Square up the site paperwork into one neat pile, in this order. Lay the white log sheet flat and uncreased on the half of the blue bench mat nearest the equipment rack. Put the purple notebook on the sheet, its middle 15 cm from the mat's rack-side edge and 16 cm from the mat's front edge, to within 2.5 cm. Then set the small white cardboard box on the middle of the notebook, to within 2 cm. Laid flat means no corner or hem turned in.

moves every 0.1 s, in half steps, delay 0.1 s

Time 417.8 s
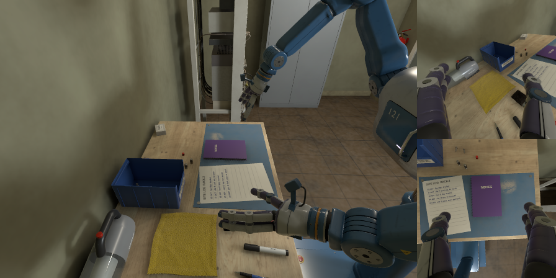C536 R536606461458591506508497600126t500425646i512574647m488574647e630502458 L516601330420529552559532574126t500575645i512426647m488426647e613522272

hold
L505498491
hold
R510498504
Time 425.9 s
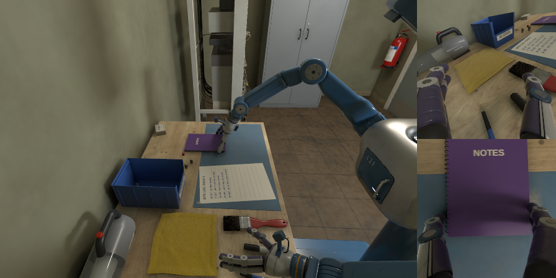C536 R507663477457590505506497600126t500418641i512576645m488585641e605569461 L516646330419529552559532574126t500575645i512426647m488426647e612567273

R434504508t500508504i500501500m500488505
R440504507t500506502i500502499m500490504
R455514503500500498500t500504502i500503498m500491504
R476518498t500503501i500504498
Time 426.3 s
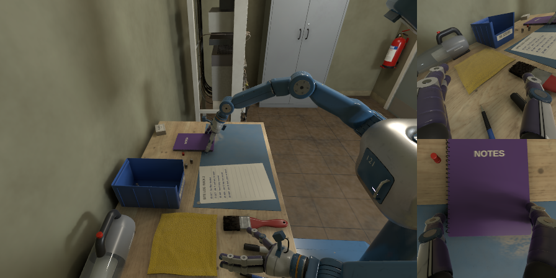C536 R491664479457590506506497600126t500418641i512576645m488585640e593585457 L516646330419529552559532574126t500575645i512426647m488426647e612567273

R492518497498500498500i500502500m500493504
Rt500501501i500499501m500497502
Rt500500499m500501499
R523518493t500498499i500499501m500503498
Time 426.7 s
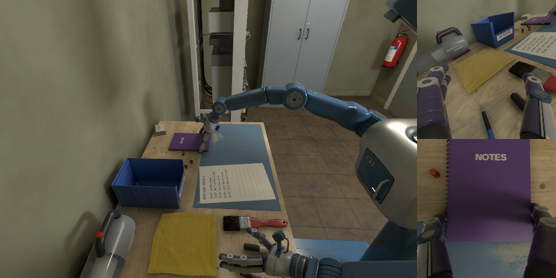C536 R486664480457590506506497600126t500417641i512580644m488586640e591591456 L516647330420529552559532574126t500575645i512426647m488426647e612567273

Rt500496497i500502499m500505496
Rt500488490i500516488m500512491
Rt500492494i500517487m500506495
Ri500514489m500501498
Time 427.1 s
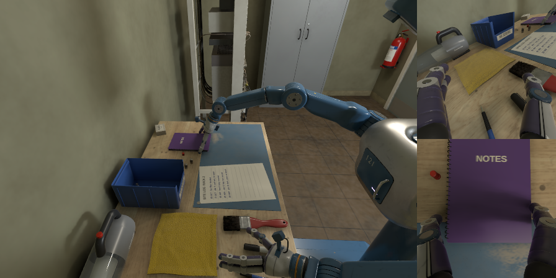C536 R485664480457590506506497600126t500409635i512586639m488593635e591591456 L516647330420529552559532574126t500575645i512426647m488426647e612567273

Ri500504497
Ri500499500
hold
hold
Ri500501500
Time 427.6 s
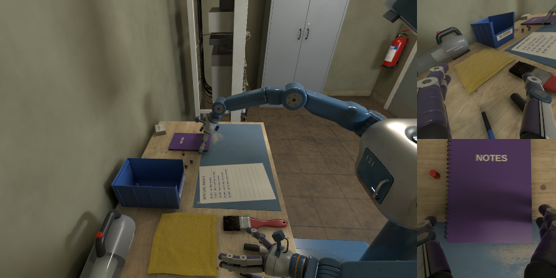C536 R485664480457590505506497600126t500407633i512591635m488592634e591591456 L516647330420529552559532574126t500575645i512426647m488426647e612567273

hold
Ri500501500
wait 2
R531514495501504496500t500502501i500499500m500499501
R535510497500506498500t500506504i500496502m500496503
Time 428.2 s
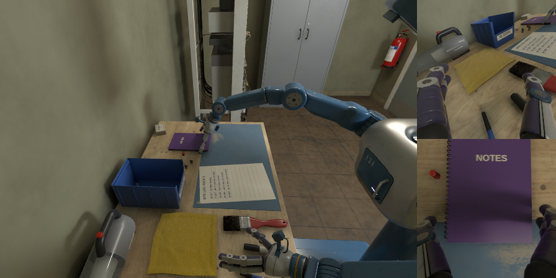C536 R485664480457590506506497600126t500407633i512592635m488592634e591591456 L516647330420529552559532574126t500575645i512426647m488426647e612567273

R535504497500506498500t500503502i500499501m500498502
R533504499t500499500m500500501
R525506498498504498500m500501499
Rt500498499
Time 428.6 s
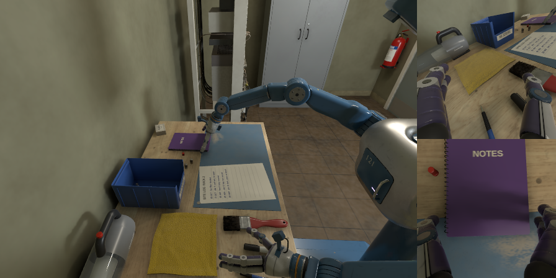C536 R488663480456590508510496599126t500409635i512591636m488591636e593586457 L516647330420529552559532574126t500575645i512426647m488426647e612567273

hold
R516506499500500498500t500507505i500493505m500493505
Ri500488508m500489508
Rt500507505m500489508
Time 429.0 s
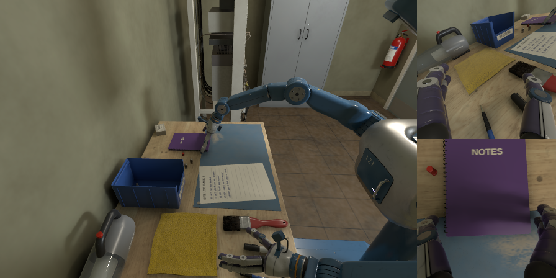C536 R488664480457590507510497599126t500412638i512586639m488586639e593585457 L516647330420529552559532574126t500575645i512426647m488426647e612567273

Rt500506504i500494504m500495503
Rt500503502i500499500m500498501
Rt500508504i500497501m500494502
Rt500512505i500493502m500490504
Rt500513506i500492503m500488505
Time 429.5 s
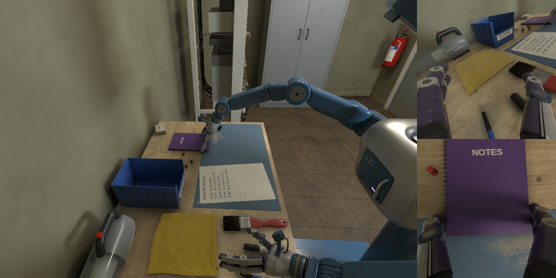C536 R488664480456590507510497599126t500415640i512579643m488584641e593585457 L516647330420529552559532574126t500575645i512426647m488426647e612567273

Rt500513506i500493503m500487506
R514508498500500498500t500515507i500493504m500483508
R512510498501498496500t500514506i500495502
R510514500499496496500t500511505i500498501m500487506
R510518500499494496500t500508503i500502499m500489505
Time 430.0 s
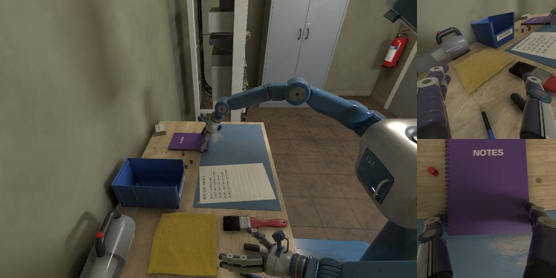C536 R488663480456590507510497599126t500417641i512574646m488584641e593586457 L516647330419529552559532574126t500575645i512426647m488426647e612567273

R514518498499494496500t500506503i500503499m500489505
R517520495t500504502m500492504
R521518493499498496500t500501501i500500501m500497502
Rt500499499m500501499
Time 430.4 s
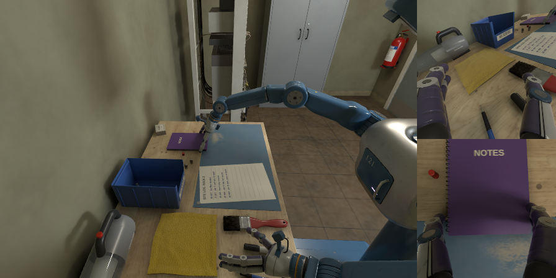C536 R486663481456590506506497600126t500417641i512575645m488585641e592589457 L516647330420529552559532574126t500575645i512426647m488426647e612567273

R525518494t500497498i500501500m500503498
Rt500495496i500503498m500504496
Rt500487490i500519486m500511491
Rt500492493i500521484m500507494
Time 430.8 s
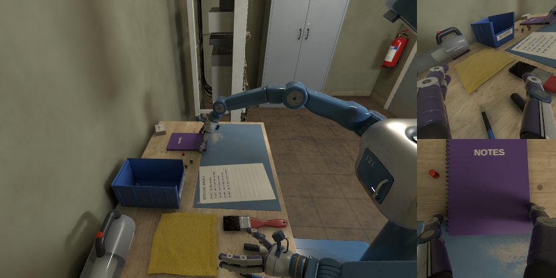C536 R486664481456590506505496600126t500414639i512577645m488589638e592590457 L516647330420529552559532574126t500575645i512426647m488426647e612567273

Rt500495496i500516488m500503497
Ri500505497m500498501
Ri500502499
Ri500501500
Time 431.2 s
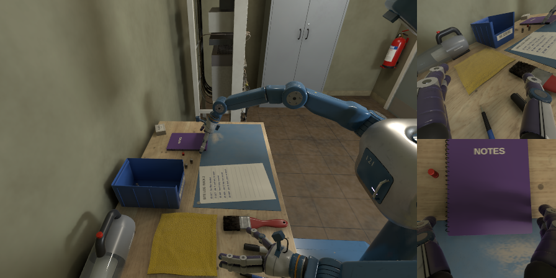C536 R486664481456590505505497600126t500407633i512593634m488593634e592590457 L516647330420529552559532574126t500575645i512426647m488426647e612567273

hold
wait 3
R523514495
hold
hold
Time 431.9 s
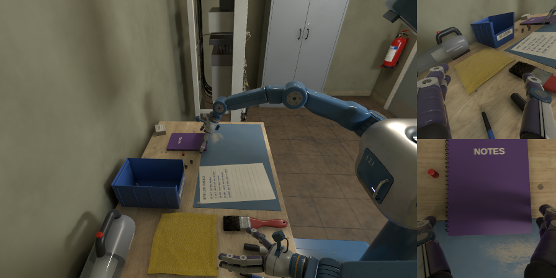C536 R486664481456590505505497600126t500407633i512592635m488593635e591590457 L516647330420529552559532574126t500575645i512426647m488426647e612567273

hold
R525506494
R526496492t500505504i500495504m500494504
R528486488499494496500t500511508i500489508m500488508
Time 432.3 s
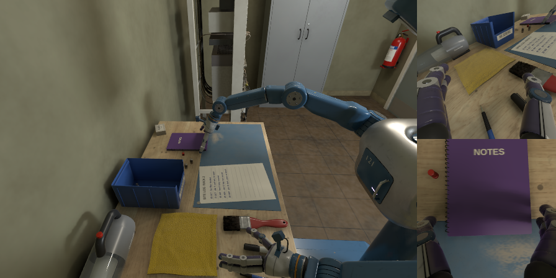C536 R486663481456590505505497600126t500407633i512592635m488592635e592590457 L516647330420529552559532574126t500575645i512426647m488426647e612567273

R531480483499488496500t500512508i500488508m500488508
R535478473498480498500t500512508i500486509m500488508
R540478464500472500500t500510506i500494504m500490506
R543480458500466502500t500502502i500494503m500496503
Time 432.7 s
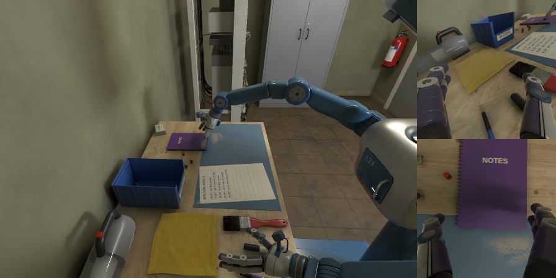C536 R487657478456590501497497600126t500418641i512581643m488581642e594584457 L516647330420529552559532574126t500575645i512426647m488426647e612567273

R545482456498464502500t500502501i500496502m500496502
R541482458498464500500t500501501
R537480459498464500500t500499500i500499501
R535482457498464502500t500504501i500495502m500495502
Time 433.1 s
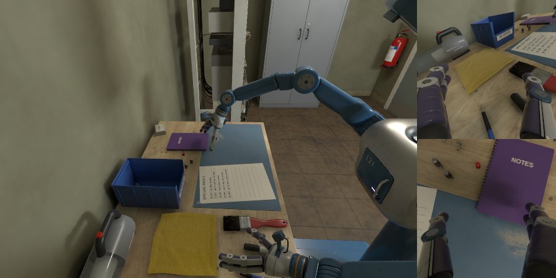C536 R495652468456589488468497595126t500423645i512575646m488575646e601572458 L516647330420529552559532574126t500575645i512426647m488426647e612567273

R535486459498464502500t500502501i500499500m500499500
R535492459500464502500
R534498461500464502500
R535500459498464502500m500501500
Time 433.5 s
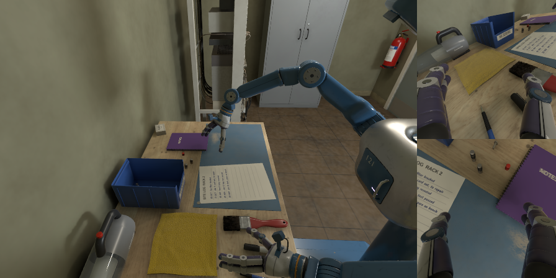C536 R502650458459588476443497582126t500424645i512573647m488573646e605567457 L516647330420529552559532574126t500575645i512426647m488426647e612567273

R535500459498464502500
R535500459498464502500
R535500459498464502500
R533500459498466502500
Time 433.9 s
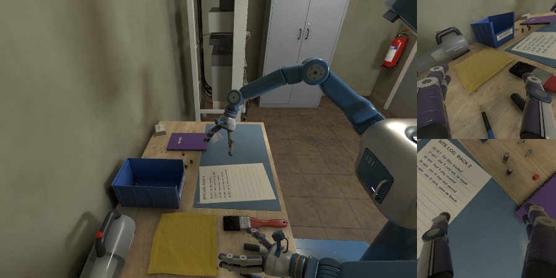C536 R508650449466587465423497564126t500424646i512574646m488574647e606565456 L516647330420529552559532574126t500575645i512426647m488426647e612567273

R535500457500464500500
R535500457500464502500
R535500457498464502500
R532500461498466502500
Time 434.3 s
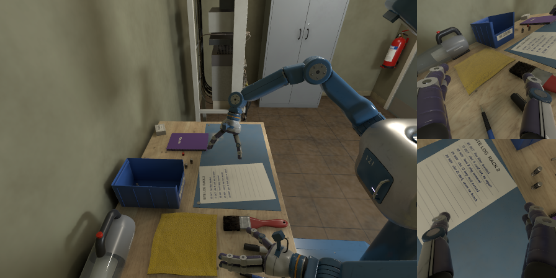C536 R515651439476587457409496542126t500424646i512574646m488574647e606563453 L516647330420529552559532574126t500575645i512426647m488426647e612567273

R530502462498468502500
R523500471500476500500
R517500482500484500500
R509498491
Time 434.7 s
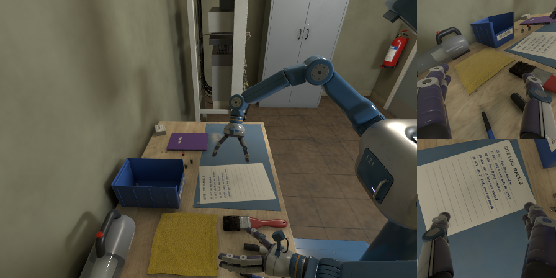C536 R520651433484586452403495524126t500424646i512574646m488574647e606563451 L516647330420529552559532574126t500575645i512426647m488426647e612567273

hold
R504498501
R504498501500500500500
R504500499
R505504497
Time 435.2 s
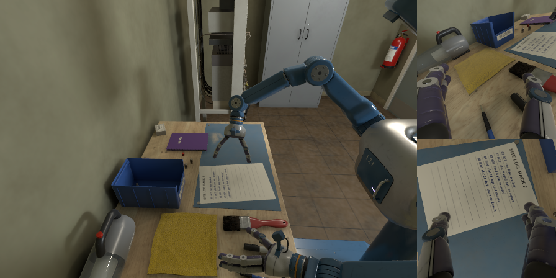C536 R521651431486586452402495520126t500424646i512574646m488574647e605563450 L516647330420529552559532574126t500575645i512426647m488426647e612567273

R505514493
R504526486500500500500
R503534482
R502532486
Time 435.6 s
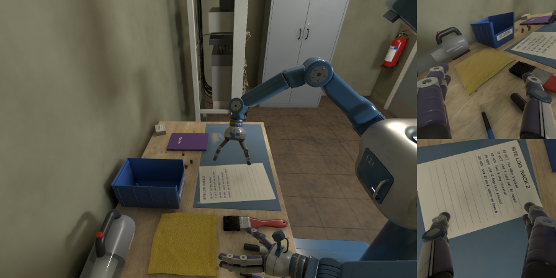C536 R521656429486586452402496520126t500424646i512574646m488574647e603565448 L516647330420529552559532574126t500575645i512426647m488426647e612567273

R504528490
R505522495
R506518499
R506510501500500500500
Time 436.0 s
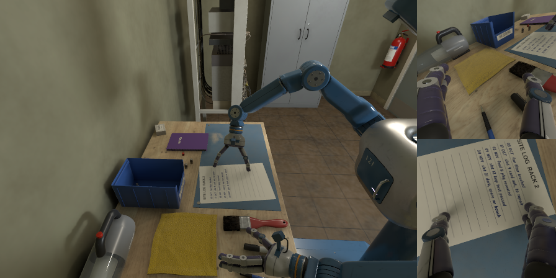C536 R521662427486586452402496520126t500424646i512574646m488574647e601567447 L516647330420529552559532574126t500575645i512426647m488426647e612567273

R504506501
hold
hold
Rt500501500
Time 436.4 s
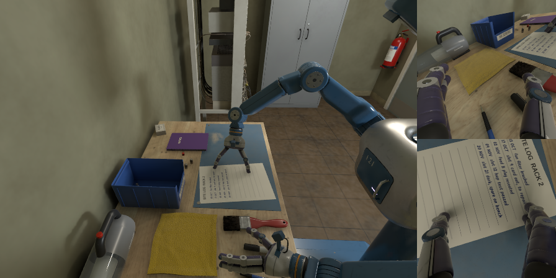C536 R521663427487586452402496520126t500424645i512574646m488574647e601568447 L516647330420529552559532574126t500575645i512426647m488426647e612567273

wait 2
R504502501t500501500
R504504501
R504504501
Rt500502501
hold
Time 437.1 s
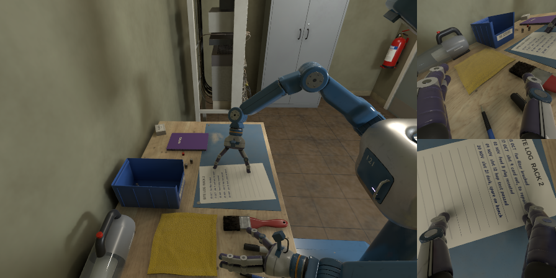C536 R521664427487586452402496520126t500424645i512574646m488574647e601568448 L516647330419529552559532574126t500575645i512426647m488426647e612567273

hold
R509506507
R514506516500504500500
R521506532502508502500t500502501
R529508547502510502500
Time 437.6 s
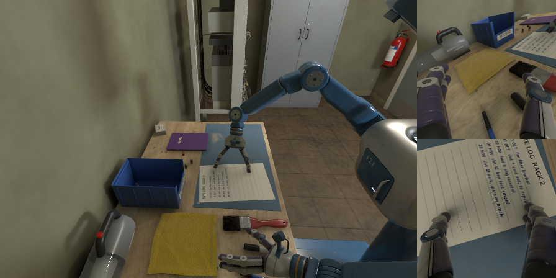C536 R522664429486586452403497522126t500425645i512574646m488575646e601568449 L516647330420529552559531574126t500575645i512426647m488426647e612567273

R535508562502510502500
R533510572502510502500
R530510582502508502500
R525510589
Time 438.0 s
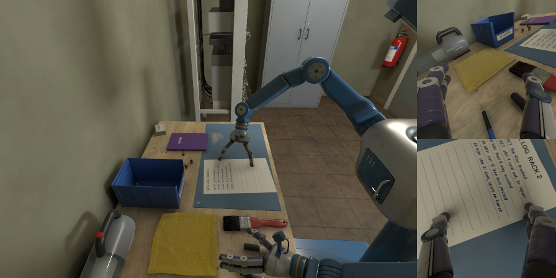C536 R528664443481586453405496531126t500425645i512574646m488575646e609565462 L516647330420528552559532574126t500575645i512426647m488426647e612567273

R519510596
R515510599504500501500m500499501
R512510603
R514510603
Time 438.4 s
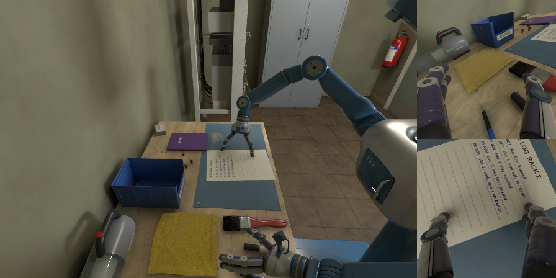C536 R530664462481586453405496532126t500424645i512574646m488574647e613570475 L516647330420528552559532574126t500575645i512426647m488426647e612567273

R514510603
R514510603t500503501
R514510603
R515510601m500500499
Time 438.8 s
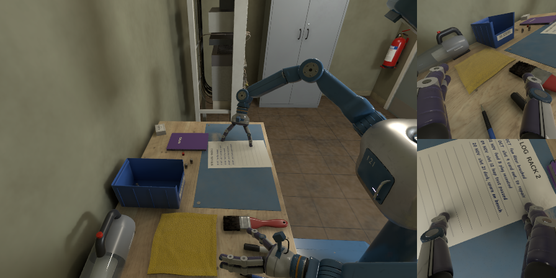C536 R532664479481586453405496531126t500424645i512574646m488574647e615575483 L516647330420528552559532574126t500575645i512426647m488426647e612567273

R515510599
R517510600t500504502
R516508590
R517508575
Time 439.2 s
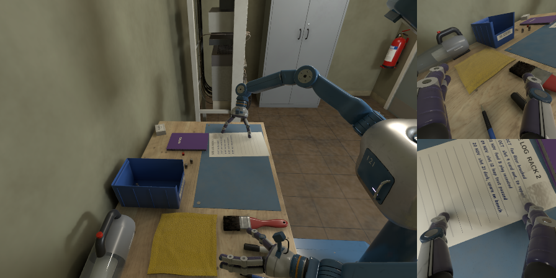C536 R533664499481586453405496531126t500424645i512574646m488574646e615583488 L516647330420528552559531574126t500575645i512426647m488426647e612567273

R516508555502500500500
R515508535t500505502
R511508518m500499501
R511508508
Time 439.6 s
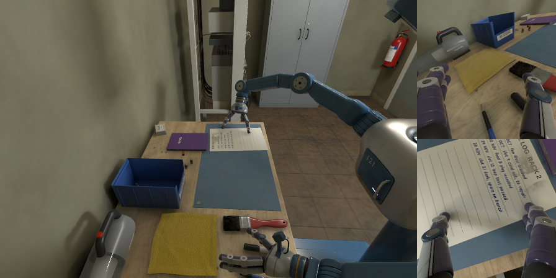C536 R534664508481586453405497531126t500425646i512574646m488574646e613591490 L516647330419529552559531574126t500575645i512426647m488426647e612567273

hold
hold
R512502504
R512496500
R511490492502498500500
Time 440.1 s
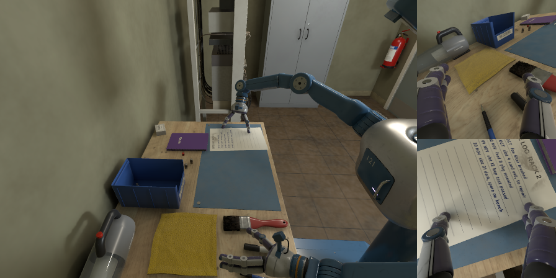C536 R534663509481586453405496531126t500426646i512574646m488574647e613591490 L516647330420529552559532574126t500575645i512426647m488426647e612567273

R509486479502494500500t500503501
R507488469500492500500t500500499
R507496467500490500500t500497499
R510506477500492500500m500501500
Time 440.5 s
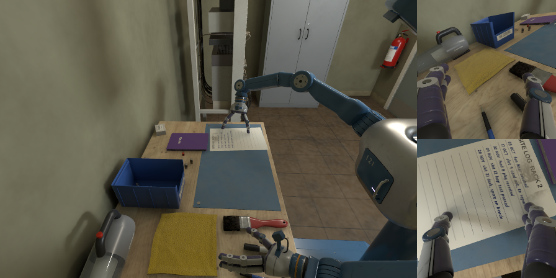C536 R534662504484586452403496526126t500428647i512574646m488573647e613589489 L516647330420529552559532574126t500575645i512426647m488426647e612567273

R510512489t500497499 L505498495
R510512498
R510508498
R510510498
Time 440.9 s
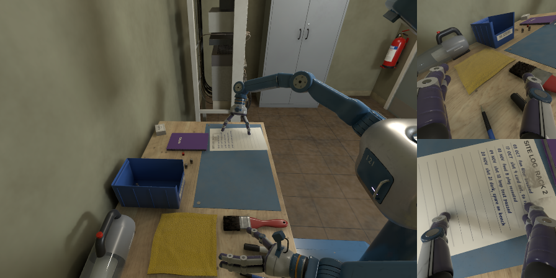C536 R534664502485586452403496523126t500425646i512574646m488574647e612589488 L516646330419529552559532574126t500575645i512426647m488426647e612567273

R510510500500504500500m500499500
R512510500500508500500
R512510500500510500500
R512508500500510500500m500499500
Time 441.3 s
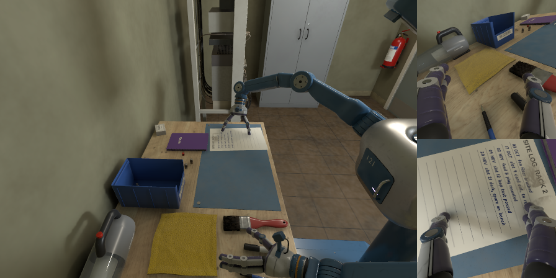C536 R534664503484586452403496525126t500424645i512574646m488575646e612589488 L516647330419529552559532574126t500575645i512426647m488426647e612567273

R510508500502510500500
R510508500
R510508500500508502500t500501501m500498501
hold
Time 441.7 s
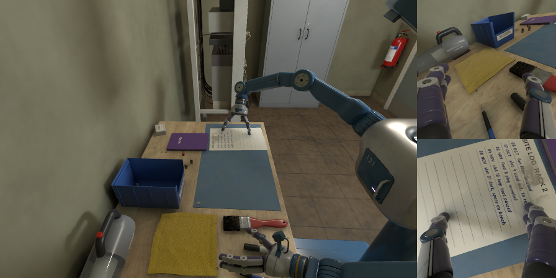C536 R534664503483587453404496528126t500424645i512574646m488575646e613588489 L516647330419529552559532574126t500575645i512426647m488426647e612567273

Rt500502501
Rm500498501
hold
Rm500497501
R509508497502508500500t500502501
R510508498502510500500
R510508498500510500500t500503501
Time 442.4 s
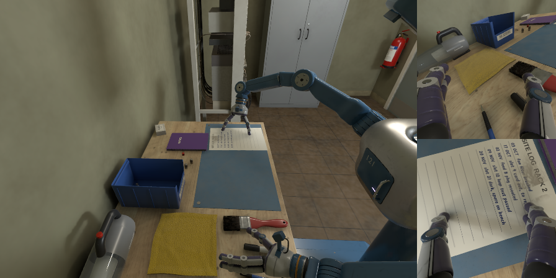C536 R534664503482586453405496530126t500424645i512574646m488575646e614587489 L516647330419529552559532574126t500575645i512426647m488426647e612567273

R510508498500510502500
Rm500496502
hold
Rt500503501
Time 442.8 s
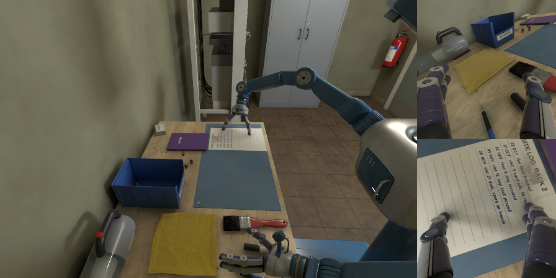C536 R534664503480586454406496533126t500424645i512574646m488574646e615586490 L516646330419529552559532574126t500575645i512426647m488426647e612567273

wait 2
R509502497
R507494497500506500500t500498498i500506497m500502498
R496476497500510500500t500483489i500517489m500516489
R484460500502514500500t500472479i500528483m500532478
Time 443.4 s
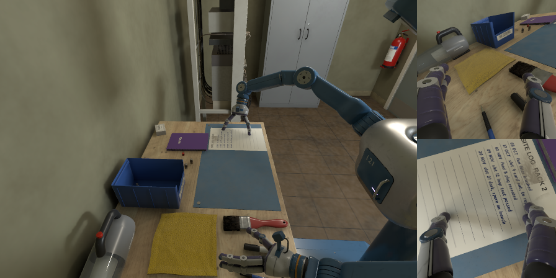C536 R534663503480586454406497534126t500425645i512575646m488574647e616585490 L516647330420529552559532574126t500575645i512426647m488426647e612567273

R470452499502522498500t500476483i500523485m500527483
R458456498503532496500t500487489m500516490
R457468489503536494500m500503498
R464480482503536494500i500502498
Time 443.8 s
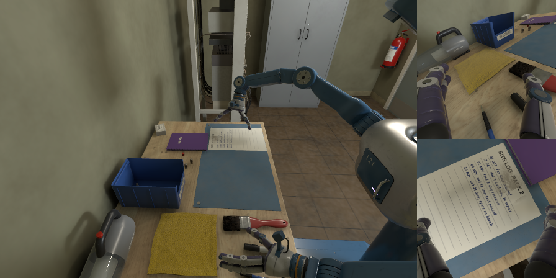C536 R524654503474588459414498551126t500399626i512601630m488604628e611584485 L516647330420529552559532574126t500575645i512426647m488426647e612567273

R471488477503538496500
R476494474503538496500
R478498474503536496500
R478498474503536496500
